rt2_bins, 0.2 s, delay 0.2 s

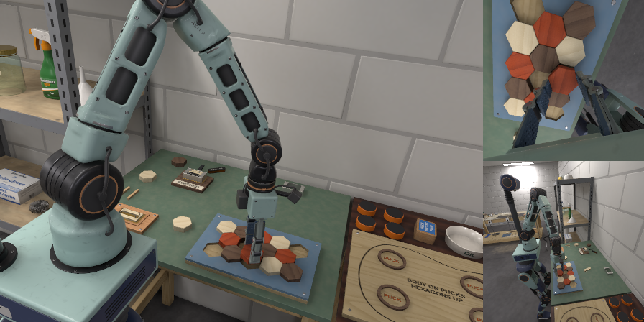R 281 -261 55, 0 1 -100, -86 -51 0, 51. Base. Camera -383 -426 657, 84 27 -47, 35 -93 8

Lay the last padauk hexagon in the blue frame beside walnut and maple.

0 128 128 124 128 128 128 179 128 128 128
